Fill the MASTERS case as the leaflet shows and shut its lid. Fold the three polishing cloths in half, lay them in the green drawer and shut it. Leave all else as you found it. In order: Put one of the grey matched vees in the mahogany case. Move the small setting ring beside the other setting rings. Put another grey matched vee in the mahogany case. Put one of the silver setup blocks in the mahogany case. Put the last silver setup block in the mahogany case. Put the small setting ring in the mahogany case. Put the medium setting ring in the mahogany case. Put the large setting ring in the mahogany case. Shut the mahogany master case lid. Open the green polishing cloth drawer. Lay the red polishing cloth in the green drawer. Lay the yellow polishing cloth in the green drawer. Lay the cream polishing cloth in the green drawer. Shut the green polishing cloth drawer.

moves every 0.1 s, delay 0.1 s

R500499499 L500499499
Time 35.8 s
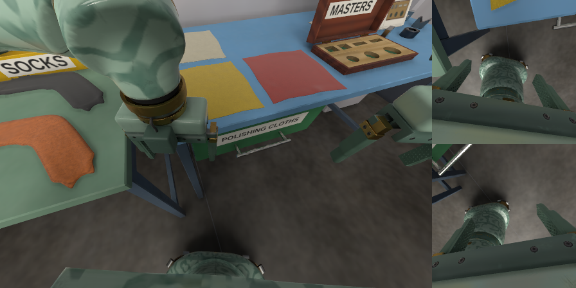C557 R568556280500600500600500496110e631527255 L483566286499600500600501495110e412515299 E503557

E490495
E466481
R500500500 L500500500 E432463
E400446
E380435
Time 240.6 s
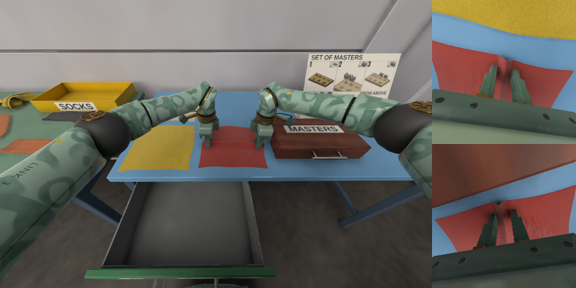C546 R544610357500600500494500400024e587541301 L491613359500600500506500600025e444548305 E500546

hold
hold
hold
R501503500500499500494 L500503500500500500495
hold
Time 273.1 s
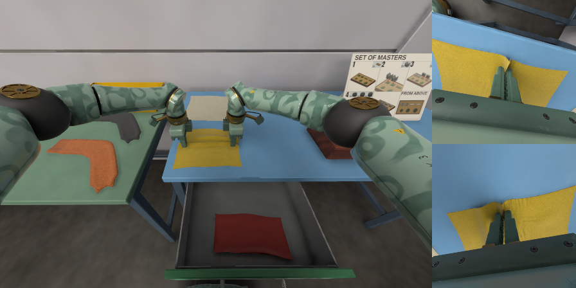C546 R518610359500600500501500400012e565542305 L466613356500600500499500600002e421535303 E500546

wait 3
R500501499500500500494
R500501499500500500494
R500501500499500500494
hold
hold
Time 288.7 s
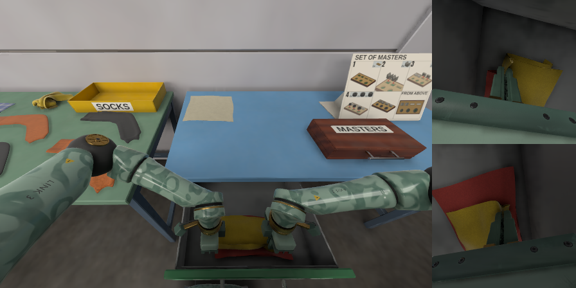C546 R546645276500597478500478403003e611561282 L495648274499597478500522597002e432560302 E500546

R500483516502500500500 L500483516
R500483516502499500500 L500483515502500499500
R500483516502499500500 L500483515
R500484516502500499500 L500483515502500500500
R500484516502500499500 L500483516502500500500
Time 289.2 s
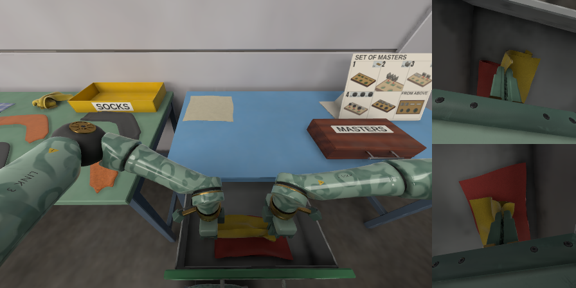C546 R546636286500598482500482402003e612553284 L495638283500598482500518598002e430551303 E500546

R500484516502500500500 L500483516502500500500
R500483516502500500500 L500483516502500500500
R500484516502500500500 L500484516502500500500
R499485516502500500500 L499484516502500500500
R499485517502500500500 L499484517502500500500
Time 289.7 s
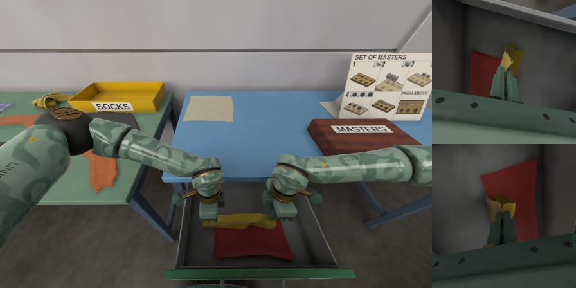C546 R546628294500599485500485401003e612549285 L495630292500599485500515599002e428545304 E500546

R500485518502500500500 L500485517502500500500
R500486519503500500500 L500486518502500501500
R500487519 L500487519503500501500
R500488519502500500500 L500488519503500500500
R500491515502500500500 L500491515
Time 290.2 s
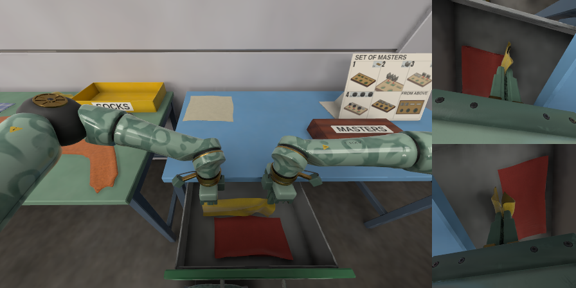C546 R546620304500599489500489401003e611544286 L495623302500599489500511599002e428539304 E500546

R500494510 L500494510501500500500
R500497505501500499500 L500497505
hold
hold
hold
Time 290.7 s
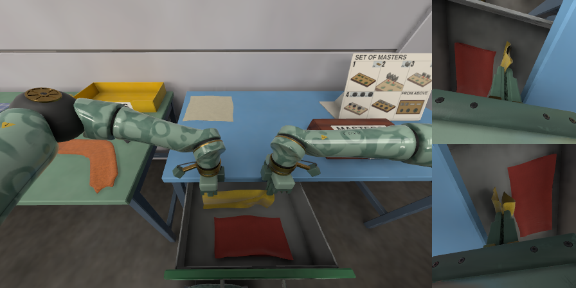C546 R546617309500600491500491400003e610542287 L495620307500600491500509600002e428537304 E500546

hold
hold
hold
hold
hold
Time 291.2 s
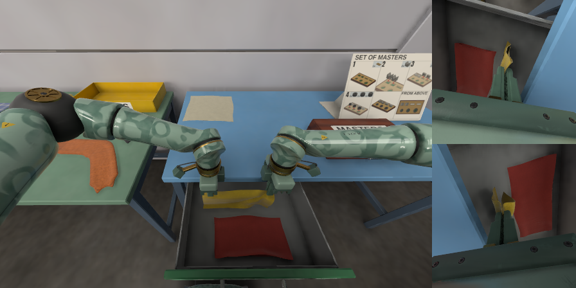C546 R546617309500600491500491400003e610542287 L495620307500600491500509600002e428537304 E500546

hold
hold
hold
hold
hold
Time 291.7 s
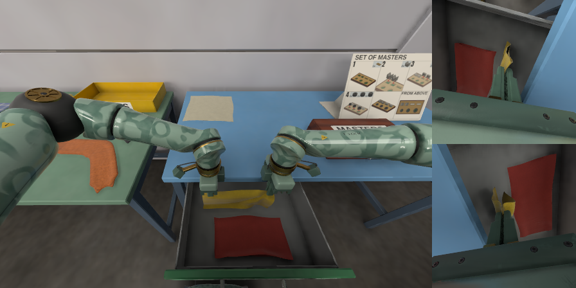C546 R546617309500600491500491400003e610542287 L495620307500600491500509600002e428537304 E500546

hold
hold
hold
hold
hold
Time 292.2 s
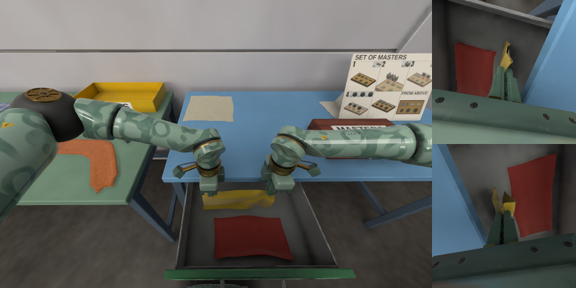C546 R546617309500600491500491400003e610542287 L495620307500600491500509600002e428537304 E500546

R503501501 L503501500
R506503502 L506503501
R509506501500500501500 L510505501
R511508500 L512506501
R513508498 L513507498
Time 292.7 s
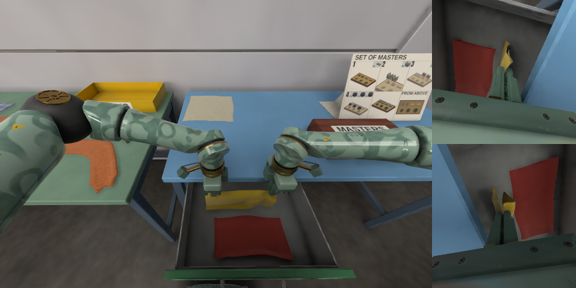C546 R549619309500600491500491400003e611543286 L498622307500600491500509600002e430538304 E500546

R512507496 L512507496
R510506492 L510507492500500499500
R508505489499500500500 L508506489499500499500
R505504486498500500500 L505504486498500500500
R503503485498500500500 L503502485498500500500
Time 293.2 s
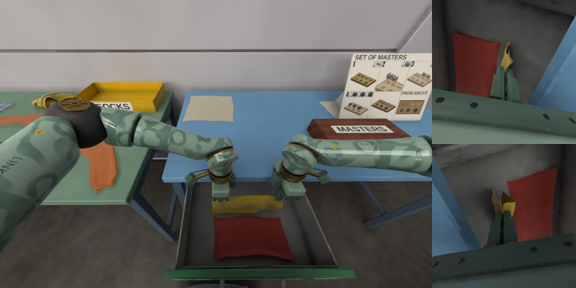C546 R555623305499599489500489401003e616544281 L504626303500599490500510599002e436542305 E500546

R501501484 L501502484
R500501484499500500500 L499502484499500500500
R500502484498500500500e502499498 L499502484498500500500
R500503484498500500500 L500503484498500500500
R500503485498500500500 L500504484498500500500
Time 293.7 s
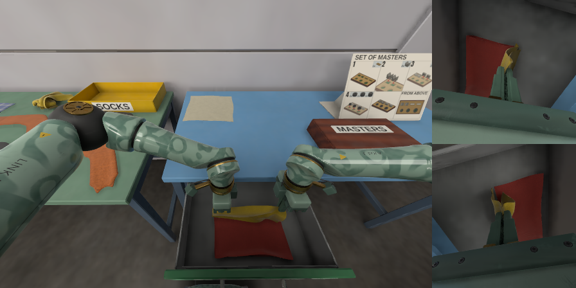C546 R555625296500599487500487401003e618545279 L504627294500599487500513599002e436544305 E500546

R500503485498500500500 L500504485498500500500
R500503488 L500503489
R500502492499500500500 L500502492499500500500
R500501496
L500500498
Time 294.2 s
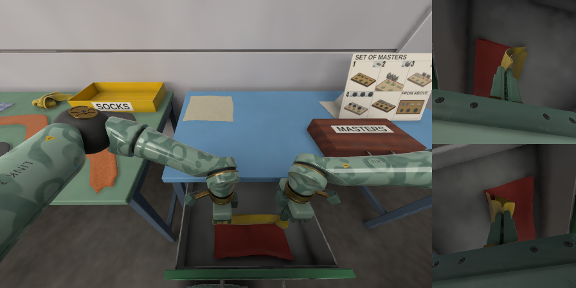C546 R555626291499599484500484401003e619546278 L504629289500599484500516599002e436546305 E500546

hold
hold
R499502496499500500500 L500503497
R499506493 L500506494499500500500
R500509490499500499500 L500509491498500500500
R500510488498500499500 L499511489498500501500
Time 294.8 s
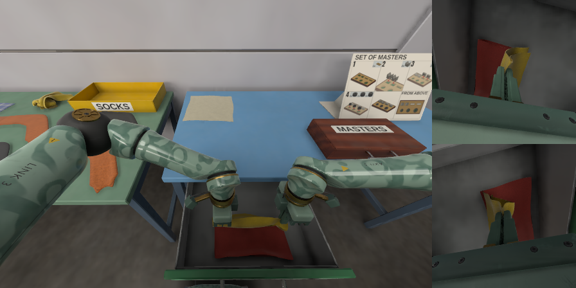C546 R555628289500599483500483401003e619547278 L504631287501599483500517599002e437547304 E500546

R500511487497500500500 L499512487498501501500
R500512488497500500500 L500512488497500500500
R500513488498500500500 L500513488497500500500
R500513488498500500500 L500514489497500500500
R500512488497500500500 L500513489497500500500
